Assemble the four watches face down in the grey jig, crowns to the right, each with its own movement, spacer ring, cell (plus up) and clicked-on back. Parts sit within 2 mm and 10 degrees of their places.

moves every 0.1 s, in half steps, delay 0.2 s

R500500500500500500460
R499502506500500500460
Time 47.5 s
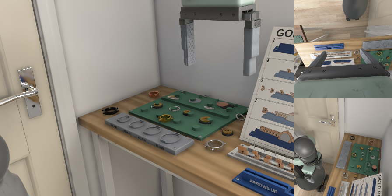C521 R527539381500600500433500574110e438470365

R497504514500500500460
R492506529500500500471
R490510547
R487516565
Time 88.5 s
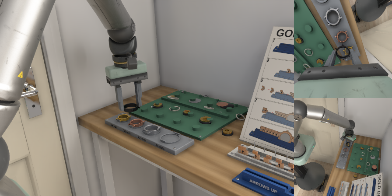C521 R481590468500600500405500469045e461483395

R537498450497574499500
R539500449500572500500
R539502449500570500500
R537504450500566500500
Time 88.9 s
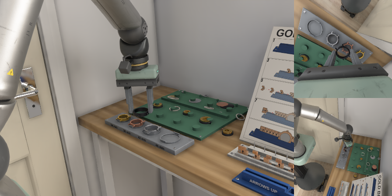C521 R489590457500600499403500526045e457480390

R538504452499562498500
R539506449499558498500
R537510450500552500500
R535512454500546500500
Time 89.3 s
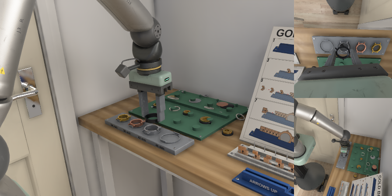C521 R498590446500600500429500570045e456478387

R527514464500538500500
R517516475500532500500
R510514486500522500500
R504510495500512500500
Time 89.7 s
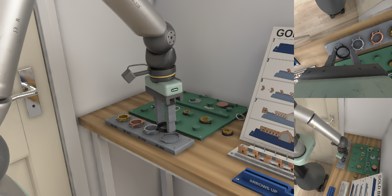C521 R505593436500600500458500591045e456478385

R502504499
hold
R500500500500500500500
hold
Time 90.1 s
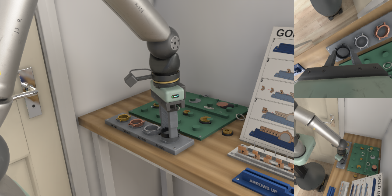C521 R507595434500600500469500595045e457478386

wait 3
R500502500
R501504502500502500500
R501508502
R502510499
R502510499
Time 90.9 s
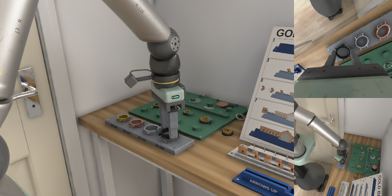C521 R507596434500600500470500595045e458479386

R500510500
R500508500
R500504500
R500502500
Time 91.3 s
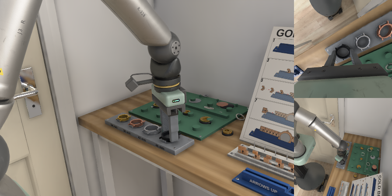C521 R507598434500600500470500595045e459479387

hold
hold
R500502500500500500510
R500500500500500500506
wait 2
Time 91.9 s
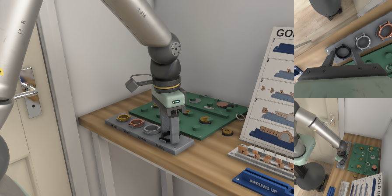C521 R507599434499600500470500595055e459479387

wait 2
R500494500
R500488500
R502480506499506498500
R505474516499514498473
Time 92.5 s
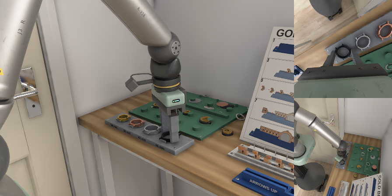C521 R507598434500600500470500595051e459479387

R514474536500528500500
R521478555500544500500
R530486576500560500500
R535492587500572500500
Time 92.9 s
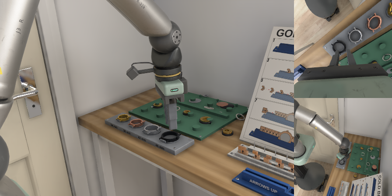C521 R509592440500600500486500599024e458479388

R536500593500578500500
R536506593502580499500e528546565
R534512585502580499500e524548563
R528520573502578499500e517546560
